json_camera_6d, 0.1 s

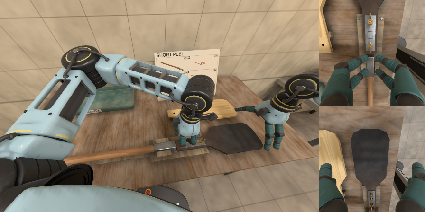R 387 86 442, 0 65 76, 14 75 -65, 112, tips 19 -88 118, 19 88 118, -19 88 118, -19 -88 118. L 90 117 412, 0 66 75, 14 74 -65, 16, tips 19 16 131, 19 -16 131, -19 -16 131, -19 16 131. Base. Head 17 49. Camera 1357, 0 -65 -76
{"right": {"position": [0.387, 0.086, 0.442], "rotation": [0.991, -0.105, 0.088, 0.137, 0.750, -0.647], "gripper": 0.112, "thumb": [0.019, -0.088, 0.118], "index": [0.019, 0.088, 0.118], "middle": [-0.019, 0.088, 0.118], "ring": [-0.019, -0.088, 0.118]}, "left": {"position": [0.090, 0.117, 0.412], "rotation": [0.990, -0.109, 0.090, 0.141, 0.745, -0.652], "gripper": 0.016, "thumb": [0.019, 0.016, 0.131], "index": [0.019, -0.016, 0.131], "middle": [-0.019, -0.016, 0.131], "ring": [-0.019, 0.016, 0.131]}, "base": [0.000, 0.000, 0.000], "head": [0.301, 0.852]}

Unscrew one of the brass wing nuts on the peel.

{"right": {"position": [0.390, 0.089, 0.440], "rotation": [0.991, -0.103, 0.089, 0.137, 0.752, -0.645], "gripper": 0.112, "thumb": [0.019, -0.088, 0.118], "index": [0.019, 0.088, 0.118], "middle": [-0.019, 0.088, 0.118], "ring": [-0.019, -0.088, 0.118]}, "left": {"position": [0.093, 0.119, 0.409], "rotation": [0.990, -0.108, 0.092, 0.141, 0.747, -0.650], "gripper": 0.016, "thumb": [0.019, 0.016, 0.131], "index": [0.019, -0.016, 0.131], "middle": [-0.019, -0.016, 0.131], "ring": [-0.019, 0.016, 0.131]}, "base": [-0.001, -0.001, 0.001], "head": [0.301, 0.852]}
